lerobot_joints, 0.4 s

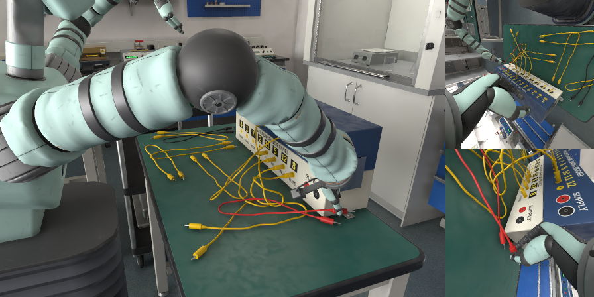R joints 121 61 -138 84 -8 18 80, 652 -255 61, 36 -16 -92, 40 92 -1, 2, tips 13 29 105, 13 50 106, 6 38 53. L joints 144 103 -91 102 151 -100 -45, 463 349 402, 64 28 -71, 0 93 37, 8, tips 12 -25 104, 13 -54 105, 6 -37 63. Torso joints 177. Base. Camera 218 -733 458, 31 87 -39, 94 -34 -1
{"right_j1.pos": 121.1, "right_j2.pos": 60.9, "right_j3.pos": -137.7, "right_j4.pos": 84.2, "right_j5.pos": -7.6, "right_j6.pos": 17.5, "right_j7.pos": 79.9, "right_grip.pos": 2, "right_thumb_x.pos": 12.6, "right_thumb_y.pos": 29.4, "right_thumb_z.pos": 104.6, "right_index_x.pos": 13.1, "right_index_y.pos": 50.0, "right_index_z.pos": 105.6, "right_middle_x.pos": 5.7, "right_middle_y.pos": 37.8, "right_middle_z.pos": 52.7, "left_j1.pos": 144.3, "left_j2.pos": 103.2, "left_j3.pos": -91.3, "left_j4.pos": 102.4, "left_j5.pos": 151.0, "left_j6.pos": -99.9, "left_j7.pos": -44.8, "left_grip.pos": 10, "left_thumb_x.pos": 12.4, "left_thumb_y.pos": -25.1, "left_thumb_z.pos": 104.2, "left_index_x.pos": 12.9, "left_index_y.pos": -54.5, "left_index_z.pos": 105.2, "left_middle_x.pos": 5.5, "left_middle_y.pos": -36.7, "left_middle_z.pos": 62.5, "t1.pos": 177.2, "forward.pos": 0.0, "left.pos": 0.0, "turn_left.pos": 0.0}

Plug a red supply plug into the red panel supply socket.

{"right_j1.pos": 123.7, "right_j2.pos": 67.8, "right_j3.pos": -135.0, "right_j4.pos": 97.5, "right_j5.pos": -11.2, "right_j6.pos": 17.7, "right_j7.pos": 73.3, "right_grip.pos": 0, "right_thumb_x.pos": 14.7, "right_thumb_y.pos": 43.6, "right_thumb_z.pos": 99.5, "right_index_x.pos": 15.1, "right_index_y.pos": 36.0, "right_index_z.pos": 100.7, "right_middle_x.pos": 5.7, "right_middle_y.pos": 37.8, "right_middle_z.pos": 52.6, "left_j1.pos": 144.2, "left_j2.pos": 103.1, "left_j3.pos": -91.3, "left_j4.pos": 102.3, "left_j5.pos": 151.0, "left_j6.pos": -99.7, "left_j7.pos": -45.0, "left_grip.pos": 10, "left_thumb_x.pos": 12.4, "left_thumb_y.pos": -24.5, "left_thumb_z.pos": 104.6, "left_index_x.pos": 12.7, "left_index_y.pos": -54.2, "left_index_z.pos": 105.4, "left_middle_x.pos": 5.2, "left_middle_y.pos": -36.6, "left_middle_z.pos": 61.8, "t1.pos": 177.2, "forward.pos": 0.0, "left.pos": 0.0, "turn_left.pos": 0.0}
